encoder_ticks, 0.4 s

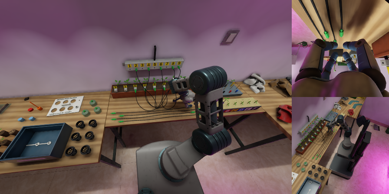R joints 70 -84 29 118 47 35 34, 443 -295 76, -3 -63 -78, 68 -58 44, 29, tips 0 -24 158, 24 0 157, 0 24 158, -24 0 157. Torso joints 538. Base. Head -8 50. Camera 17 152 726, 64 -9 -77, -14 -99 0
2848,1092,2379,3393,2584,2443,2433,29,0,-24,158,24,0,157,0,24,158,-24,0,157,538,0,0,2048,1956,2616

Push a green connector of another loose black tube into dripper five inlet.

2847,1097,2400,3389,2573,2427,2446,29,0,-24,158,24,0,157,0,24,157,-24,0,157,538,0,0,2048,1956,2616
